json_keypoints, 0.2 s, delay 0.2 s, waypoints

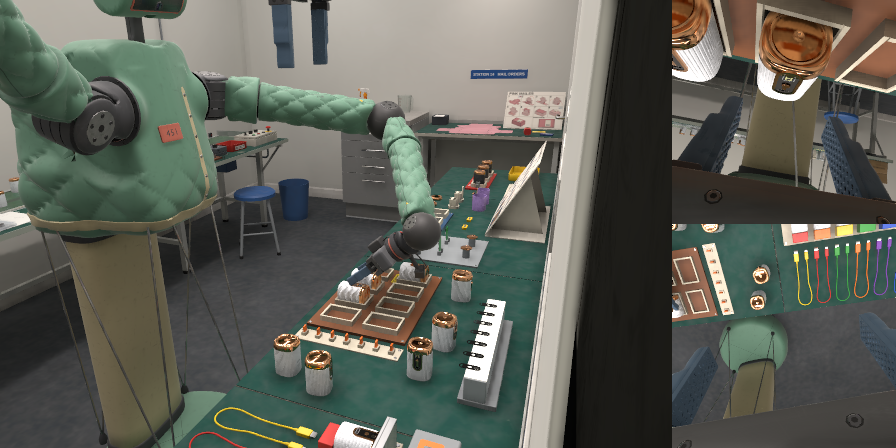R 675 -400 615, 0 0 -100, 0 -100 0, 110. L 612 23 90, -76 6 -64, -8 -100 0, 62. Camera 958 -1064 624, -33 89 -33, 94 34 -3
{"right": {"points": [675.7, -400.6, 735.3, 675.3, -335.4, 615.4, 675.4, -465.4, 615.2]}, "left": {"points": [703.8, 15.7, 166.5, 608.8, -18.2, 89.6, 615.3, 63.8, 89.5]}}

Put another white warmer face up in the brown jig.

{"right": {"points": [675.3, -401.1, 735.4, 675.1, -336.0, 615.5, 675.2, -466.0, 615.4]}, "left": {"points": [717.1, -42.9, 192.3, 622.8, -81.6, 114.2, 629.7, 9.4, 114.1]}}
